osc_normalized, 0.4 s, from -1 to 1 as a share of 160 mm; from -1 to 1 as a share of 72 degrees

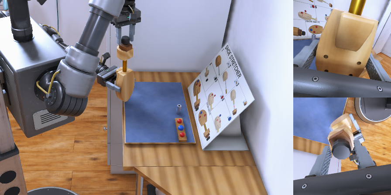R 450 1 342, 0 -1 -100, -100 4 0, 46. L 453 -5 123, 26 -96 0, -96 -26 1, 87. Base. Camera -272 -1082 1057, 49 62 -61, 81 -58 6

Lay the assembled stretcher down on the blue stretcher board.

[0.001, -0.001, -0.001, -0.002, 0.002, 0.183, 0.82, 0.000, 0.000, 0.000, 0.000, 0.000, 0.000, -0.41, 0.000, 0.000, 0.000]
